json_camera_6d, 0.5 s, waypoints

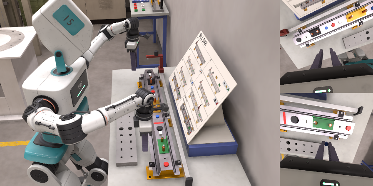R 22 231 1226, 2 83 56, 6 55 -83, 17. L -32 -152 1637, 3 84 54, -18 54 -82, 30. Base. Camera 982, -3 -84 -55
{"right": {"position": [0.022, 0.231, 1.226], "rotation": [0.998, -0.051, 0.040, 0.061, 0.553, -0.831], "gripper": 0.017}, "left": {"position": [-0.032, -0.152, 1.637], "rotation": [0.984, 0.070, -0.166, -0.178, 0.541, -0.822], "gripper": 0.030}, "base": [0.000, 0.000, 0.000]}

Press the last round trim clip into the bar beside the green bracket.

{"right": {"position": [0.098, 0.226, 1.176], "rotation": [0.998, -0.056, 0.036, 0.061, 0.547, -0.835], "gripper": 0.000}, "left": {"position": [-0.031, -0.151, 1.637], "rotation": [0.985, 0.070, -0.160, -0.172, 0.545, -0.821], "gripper": 0.030}, "base": [0.000, 0.000, 0.000]}
